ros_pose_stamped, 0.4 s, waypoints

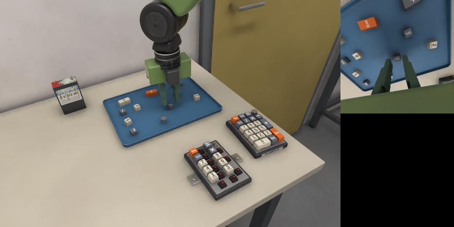R 830 -91 23, 0 0 -100, -83 -56 0, 27. Base. Camera 655 434 452, 24 -72 -65, -96 -28 -5
pose: {position: {x: 0.8296, y: -0.0906, z: 0.0230}, orientation: {x: 0.883, y: -0.469, z: -0.002, w: 0.000}}
gripper: {position: 0.0266}
base: {forward: 0.0000, left: 0.0000, turn_left: 0.000}

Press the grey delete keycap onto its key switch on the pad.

pose: {position: {x: 0.8297, y: -0.0910, z: 0.0110}, orientation: {x: 0.883, y: -0.469, z: -0.002, w: 0.000}}
base: {forward: 0.0001, left: 0.0001, turn_left: 0.000}
